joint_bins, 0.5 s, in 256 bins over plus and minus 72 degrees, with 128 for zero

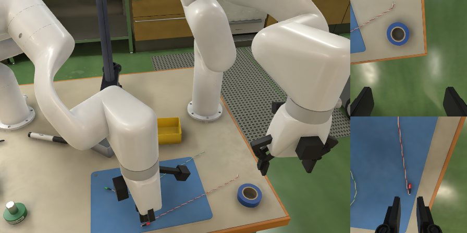R joints 41 39 7 89 -5 53 -60, 490 116 71, 0 0 -100, 95 32 0, 22. L joints -94 -22 77 127 25 61 149, 486 418 191, 0 0 -100, 0 100 0, 89. Camera 863 149 662, -76 7 -65, 8 100 1

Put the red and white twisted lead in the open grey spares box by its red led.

128 135 128 129 127 121 129 63 128 128 128 128 128 128 128 255
